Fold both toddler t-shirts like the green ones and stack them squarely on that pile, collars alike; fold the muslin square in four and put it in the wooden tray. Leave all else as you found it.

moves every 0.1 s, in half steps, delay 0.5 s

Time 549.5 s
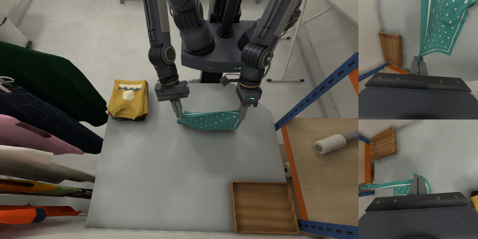C565 R500659327523579443405531504001e479558415 L557659324498588453504547588002e589557404

R499528469 L500528467
R499528469 L500528470
R500526470 L502526472
R500522473 L502524474
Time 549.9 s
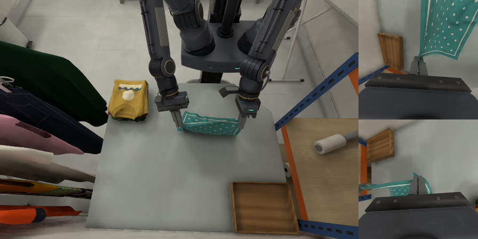C565 R499666319523579443405531505001e477562406 L557665317498588453504547588002e586562397

R501518479 L501518479
R501516484 L501516484
R500512489 L500510489
R501508493 L501508493
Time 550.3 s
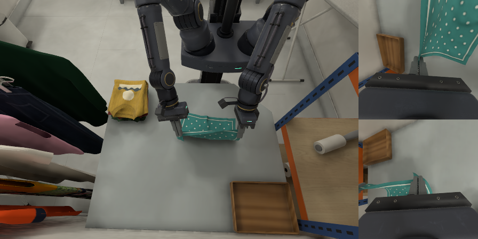C565 R499672312523579443405531504001e476568398 L557672310498588453504547588002e583567390

R501502496 L501504496
hold
hold
hold
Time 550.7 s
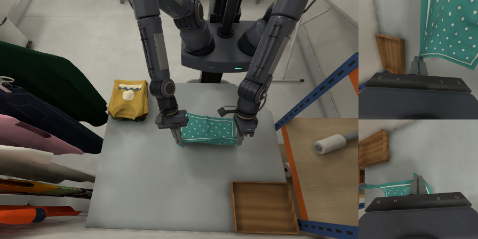C565 R499677307523579443405531505001e475572392 L556677305498588453504547588002e582572384

hold
R502498507 L504498504
R503498511 L505498510
R503498517 L506498514
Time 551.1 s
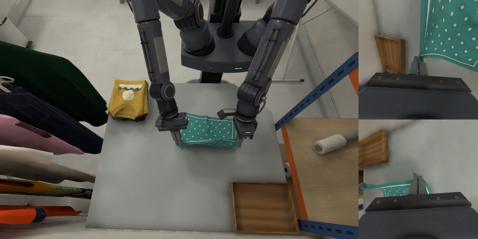C565 R499678306523579443405531505001e475573391 L556678303498588453504547588002e582572383

R504498523500502500500 L505498515500502500500
R504500528 L506500520
R504500531499502501500 L507502525500502500500
R504500537499502501500 L508502529
R506500541 L510500531499502501500
R507500539501502501500 L511502529
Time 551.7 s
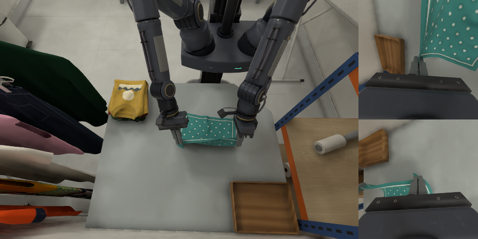C565 R499678308523579443405531505001e475573392 L557678305498588453504547588002e582572384

R506502538 L510504531499502499500
R506506538499502501500 L510508531499502499500
R504510539499502501500 L510510531
R506516538 L510516531500502500500
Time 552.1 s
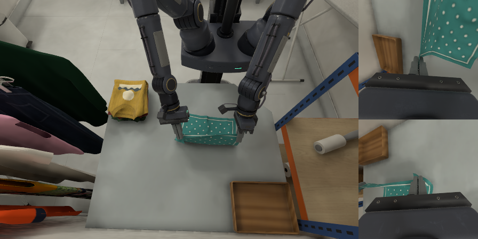C565 R500678314522579442405530506001e473571396 L558678309497588453505547588002e582570387

R506518535501504501500 L512520531
R506522535 L512522531500502500500
R506524535 L511522532500502500500
R504526537499502501500 L511524532499502499500
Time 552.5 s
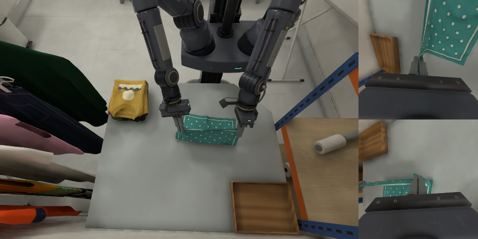C565 R501679321521579442405530507001e471570399 L559679315496588452506548587002e580568391

R504526537 L510524531499502499500
R504526537500504503500 L511524529
R504526537 L511526529500502500500
R504526537 L511528529
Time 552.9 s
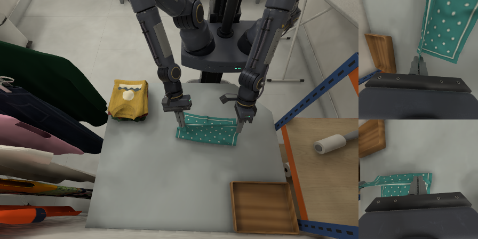C565 R502682329519579442405530509001e468571400 L561683321496588452507548587002e577568393

R503528535501502501500e476528491 L511526529499502501500
R503526532501504501500 L511526529497502500500
R501526531 L508524527
R501524525 L509524522500502500500
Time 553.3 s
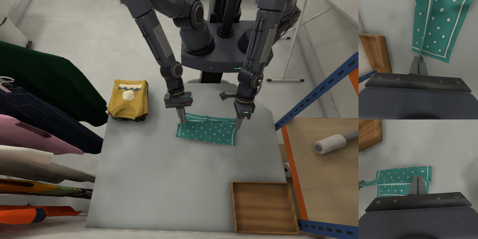C565 R504688336518579441405529510001e463575400 L562688327495587451509549587002e571569396

R501520523500502503500 L509520519
R501516517 L509516517
R499514516 L506512514499500499500
R499512513 L506510511
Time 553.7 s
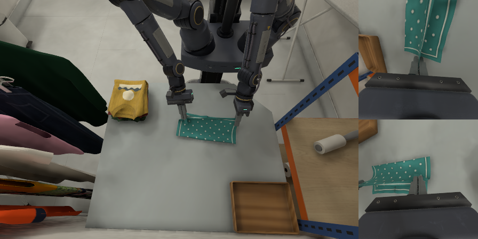C565 R505693343517579442405529511001e459580398 L563694333493587451510550586002e565573398

R497508509499504501500 L505508507
L507504504
hold
R499500501501500501500 L506498500500500500500
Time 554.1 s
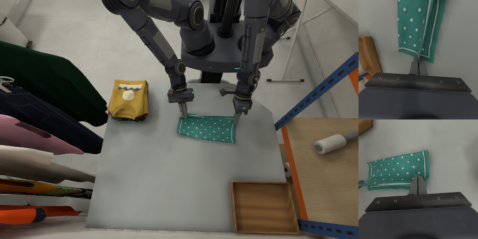C565 R505698347516579441405528512001e456586395 L564698338493587451511550586002e559577399

hold
hold
R497492497 L504494498
R497486494 L505488494
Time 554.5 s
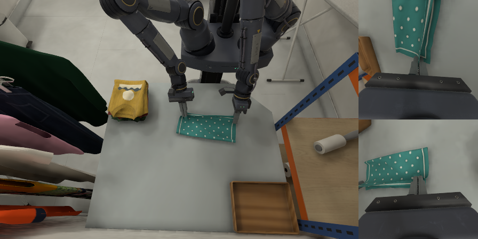C565 R505699349516579441405528513001e455587395 L564700339493587450512550586002e557578399

R498478487 L505480488
R498476485 L502474486
R498472482 L502472483
R498474485 L502474483
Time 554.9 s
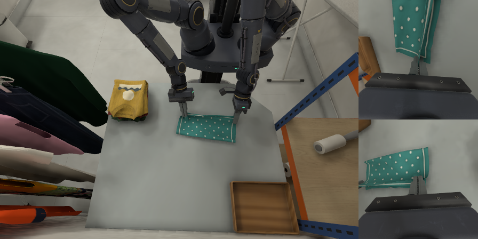C565 R506699349516579441405528513001e455587395 L564700339493587451512550586002e558578399

R499476486 L504478484
R499480486 L502480486
R499486486 L504486487
R501490487 L502488489
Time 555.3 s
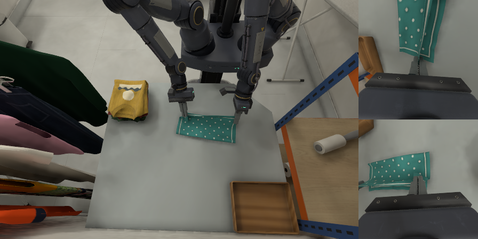C565 R506696346516579441405528513001e458583396 L563696336493587450512550586002e561575399

R500494492 L503494491
R498498493 L503498491
R500502494 L503504494
R501506496 L504508496
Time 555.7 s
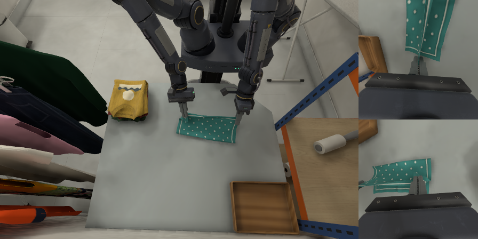C565 R506691343516579441405528513001e461578398 L563692333493587451512550586002e566571398

R501510501 L504510501
R502514504 L504514504
R502520507 L506518508
R502524510 L506522511
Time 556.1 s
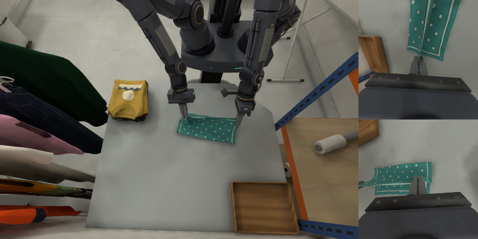C565 R505690341515579441405528513001e463577398 L563690331493587450512550586002e568570397

R502526515 L506526514
R502524515 L505526515
R501522514 L505522513
R500518511 L505516510
